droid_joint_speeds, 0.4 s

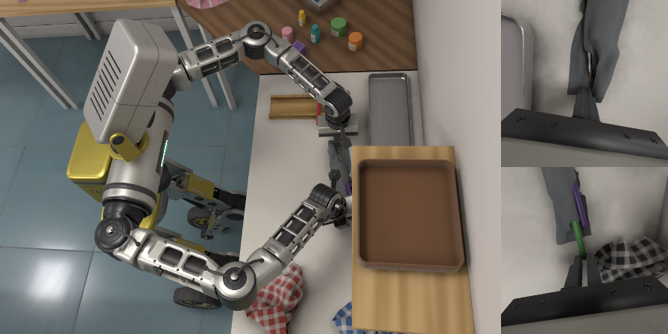R joints 89 21 -100 77 80 -64 -43, 569 -60 38, 29 13 -95, 93 19 31, 10. L joints 88 33 -101 74 92 -77 -46, 536 193 14, 1 0 -100, -100 -5 -1, 0. Torso joints 323. Base. Camera 549 -502 1222, -20 44 -88, 98 10 -17

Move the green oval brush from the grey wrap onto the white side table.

[0.00, 0.07, 0.00, 0.07, -0.01, 0.00, 0.05, 0.93, 0.00, 0.00, 0.00, 0.00, 0.00, 0.00, 0.00, 1.00, 0.000, 0.000, 0.000, 0.000]
